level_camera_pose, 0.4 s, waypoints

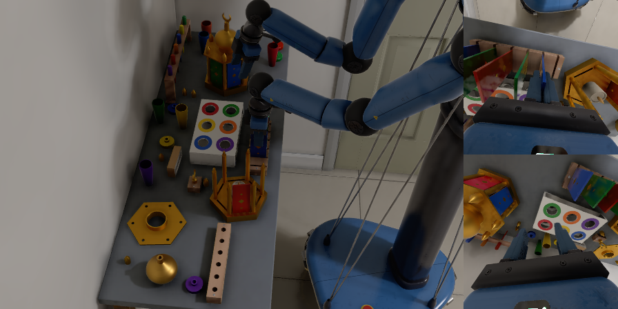R 23 1191 1483, -24 97 6, 37 14 -92, 54. L 81 1304 1269, 0 100 0, -11 0 -99, 8. Base. Camera 1404, 0 73 68, 100 0 0
R506798621476597506537514408054 L520826567500600500489500401008 B500500500

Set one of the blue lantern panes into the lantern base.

L519818567500600500488500401000
